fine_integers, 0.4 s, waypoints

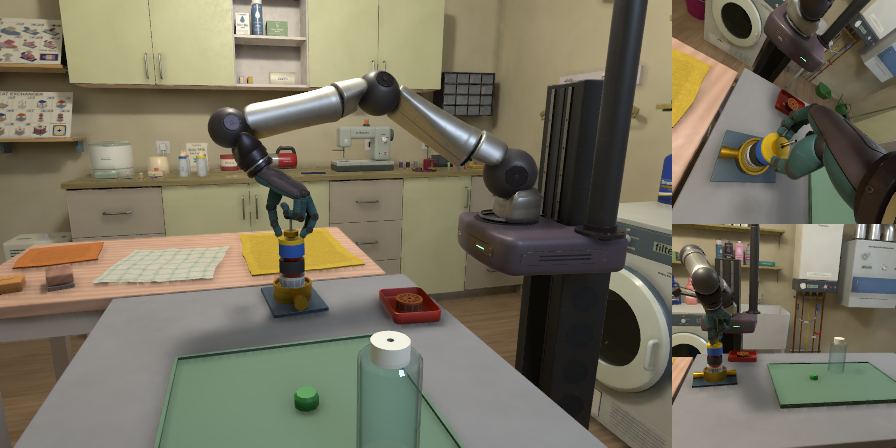R 558 68 976, 0 0 -100, -100 9 0, 36, tips 15 21 124, 24 72 125, 6 72 125, -10 40 66, -22 39 59. Base. Camera 549 941 1187, -9 -97 -22, -100 10 0
55778,6778,97628,21213,-23151,-12,3563,1486,2134,12442,2396,7214,12504,623,7179,12539,-977,3998,6564,-2169,3860,5935,0,0,0

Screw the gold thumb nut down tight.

55840,6842,97543,21010,-23289,11,2601,1486,2634,12442,2396,6814,12504,623,6679,12539,-983,3983,6630,-2151,3861,5945,-8,-12,1
